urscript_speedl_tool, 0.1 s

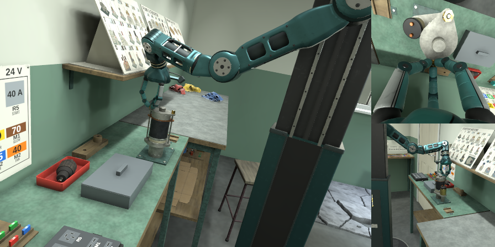R -90 246 931, -7 100 1, -44 -2 -90, 7, tips 0 -12 151, 10 6 152, -10 6 152. Base. Camera 462, 6 31 95, 98 -18 0

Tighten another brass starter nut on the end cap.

speedl(in_tool([0.000, 0.000, 0.000, -0.03, -0.01, 1.59]), a=5)
rq_move(230)
set_thumb([0.000, 0.000, 0.000])
set_index([0.000, 0.000, 0.000])
set_middle([0.000, 0.000, 0.000])
set_base([0.000, 0.000, 0.00])
